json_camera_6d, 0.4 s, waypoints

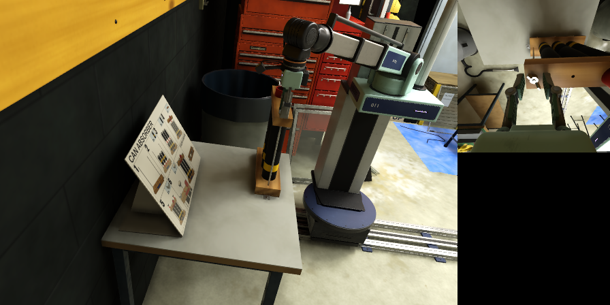R 170 -130 960, -9 83 55, 9 -54 83, 35. Camera 731, 9 -83 -54
{"arm": {"position": [0.170, -0.130, 0.960], "rotation": [-0.991, -0.130, 0.025, 0.092, -0.543, 0.834], "gripper": 0.035}}

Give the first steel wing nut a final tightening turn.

{"arm": {"position": [0.172, -0.141, 0.954], "rotation": [-0.991, -0.130, 0.025, 0.092, -0.543, 0.834], "gripper": 0.036}}
